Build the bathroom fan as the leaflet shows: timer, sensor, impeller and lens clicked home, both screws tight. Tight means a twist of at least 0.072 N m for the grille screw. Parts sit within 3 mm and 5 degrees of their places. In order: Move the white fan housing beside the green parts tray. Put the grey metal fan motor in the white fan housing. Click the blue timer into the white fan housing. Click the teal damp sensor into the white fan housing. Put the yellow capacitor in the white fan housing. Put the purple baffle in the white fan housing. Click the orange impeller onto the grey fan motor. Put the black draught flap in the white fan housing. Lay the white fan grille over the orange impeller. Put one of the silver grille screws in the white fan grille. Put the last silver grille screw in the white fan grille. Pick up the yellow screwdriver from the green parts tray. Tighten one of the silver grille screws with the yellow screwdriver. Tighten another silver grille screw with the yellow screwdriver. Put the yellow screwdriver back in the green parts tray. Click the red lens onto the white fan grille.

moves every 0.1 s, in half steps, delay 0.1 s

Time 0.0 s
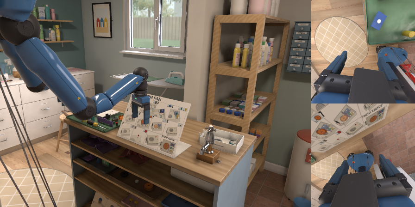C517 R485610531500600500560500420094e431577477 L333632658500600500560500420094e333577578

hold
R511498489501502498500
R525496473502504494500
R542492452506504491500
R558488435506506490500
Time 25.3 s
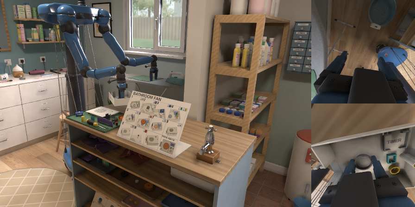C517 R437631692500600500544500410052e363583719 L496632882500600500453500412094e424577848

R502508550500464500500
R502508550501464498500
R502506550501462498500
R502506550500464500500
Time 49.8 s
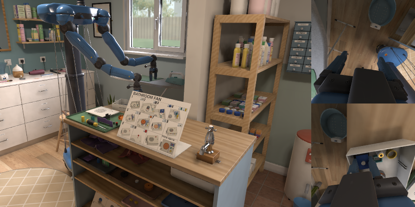C517 R465653726500600500469500405033e389569729 L496632882500600500453500411094e424577848

R500498500
R498496499
hold
hold
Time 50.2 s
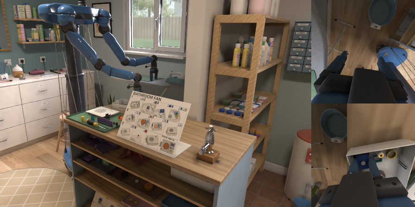C517 R465653726501600500469500405033e388570729 L496632882500600500453500411094e424577848

hold
hold
hold
R500500500
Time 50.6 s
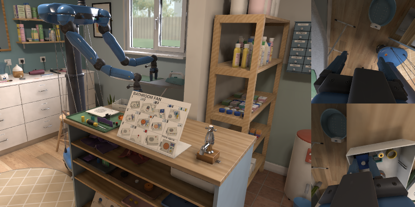C517 R465652726501600500469500405033e388570729 L496632882500600500453500412094e424577848

R499502502499502502510
R499502502500500500506
hold
hold
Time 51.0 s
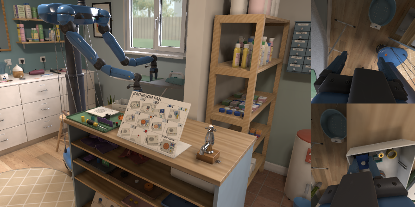C517 R465653726501600500469500405033e389569729 L496632882500600500453500412094e424577848

hold
hold
R498494499
R498472499
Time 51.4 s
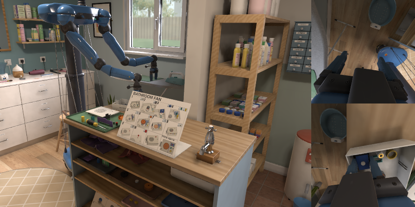C517 R465652726500600500469500405039e388569729 L496632882500600500453500412094e424577848

R497448497
R488432487500502500500
R473430470499504502488
R452456447501506503500
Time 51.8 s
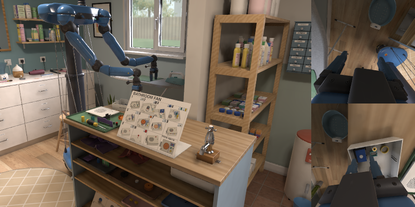C517 R462639723500600499468500405039e382574728 L496632882500600500453500412094e424577848

R435486425502506501500
R427500418500508500500
R425502417499508502500
R427502418499508502500
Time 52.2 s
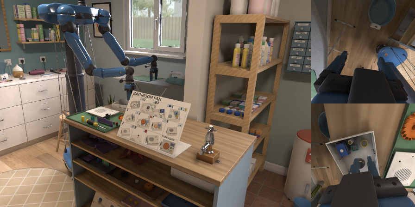C517 R447637706500600500463500407027e369582723 L496632882500600500453500412094e424577848

R427502418499508502500
R429500418499506502500
R429500418500506500500
R427502418498508499500
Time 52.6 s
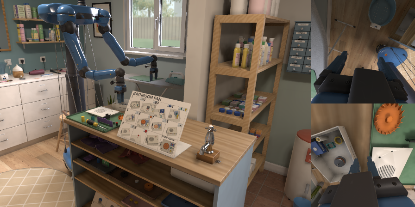C517 R431637688500600501458501409027e358585720 L496632882500600500453500412094e424577848

R427502418497508501500
R429500418499508502500
R428500420500508500500
R429500418500508500500
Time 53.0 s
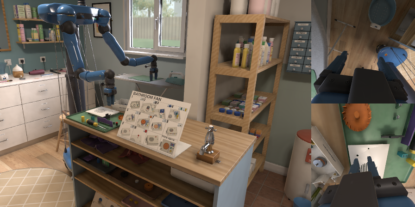C517 R415637670501600501452501412027e351587717 L496632882500600500453500412094e424577848

R429502418499508502500
R429500418497508501500
R430500421497506501500
R438500428499506502500
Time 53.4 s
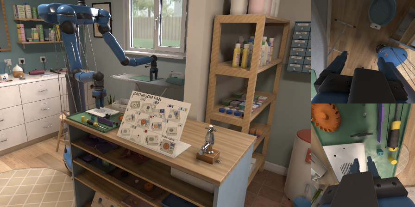C517 R399638652500600500447500415027e347587712 L496632882500600500453500412094e424577848

R448504441499506502500
R468512462
R485518483
R495516496
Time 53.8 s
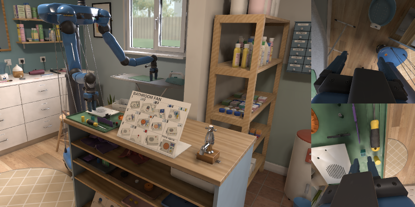C517 R391640643500600500445500416027e346586709 L496632882500600500453500412094e424577848

R500510500
hold
R500500500
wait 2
R500500500500492500507
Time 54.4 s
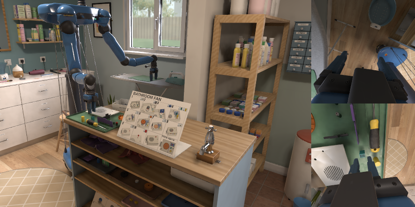C517 R391642643500600500445500416027e346586709 L496632882500600500453500412094e424577848

R500500500500484500500
R500500500501474498500
R500500500501466498500
R500500500500462500500
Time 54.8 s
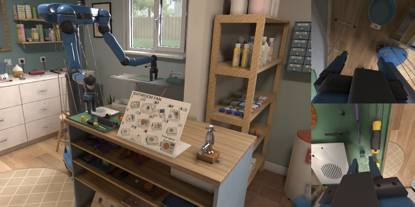C517 R391642643500600500459500409034e346586709 L496632882500600500453500412094e424577848

R500502500500462500500
R502502501500462500500
R502500501500462500500
R500500500500462500500
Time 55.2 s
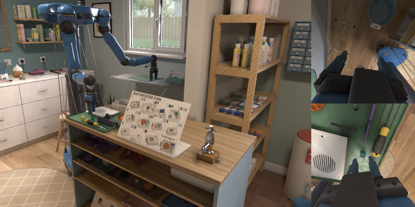C517 R391642643500600500487500401034e346586709 L496632882500600500453500412094e424577848

R500502500500462500500
R500502500500462500500
R500500500500462500500
R500500500500464500500
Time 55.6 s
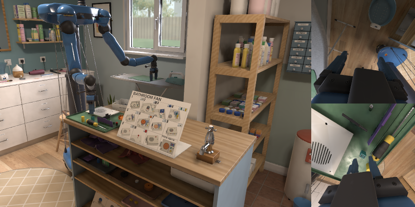C517 R392642643500600500516500401034e346586708 L496632882500600500453500412094e424577848

R502500501500464500500
R502502501500462500500
R500502500498462499500
R500500500498462499500
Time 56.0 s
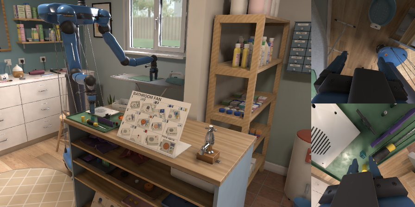C517 R392643643500600500544500410034e346586709 L496632882500600500453500412094e424577848

R499500502500462500500
R500500500500462500500
R500502500500464500500
R500504500500466500500
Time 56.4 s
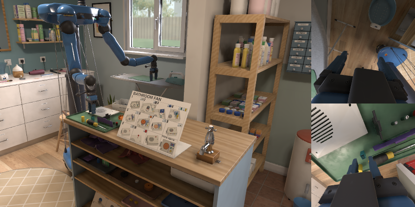C517 R392643643500600500568500427034e346586709 L496632882500600500453500412094e424577848

R502508501500470500500
R500524500500482500500
R500540500500492500500
R500540500
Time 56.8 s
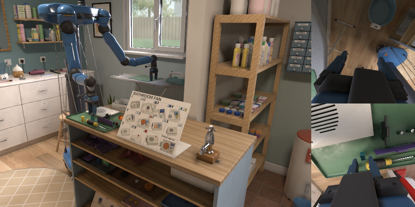C517 R392647643500600500580500440034e346586708 L496632882500600500453500412094e424577848

R500530500
R500516500
hold
hold
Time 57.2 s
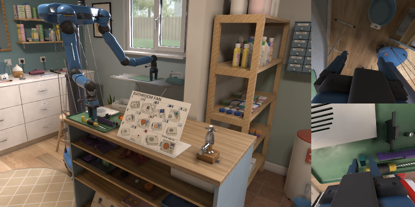C517 R392652643500600500581500441034e346586708 L496632882500600500453500412094e424577848

R499498502500500500466
hold
hold
hold
hold
